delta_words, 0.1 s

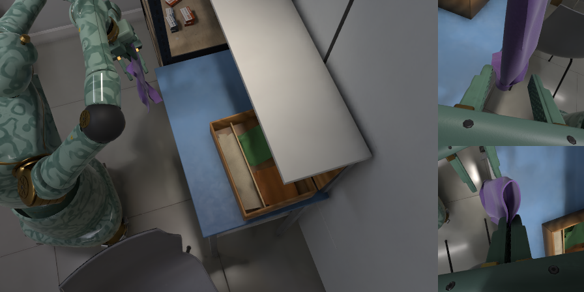R -258 876 666, 28 95 11, 89 -31 33, 3. L -275 1020 706, 45 47 -76, -86 -1 -51, 46. Base. Camera 1144, 0 92 40, 100 0 0

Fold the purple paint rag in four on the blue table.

R right 0 tipaway 0 close 3 L right 6 down 7 near 10 tipaway 0 B500500500
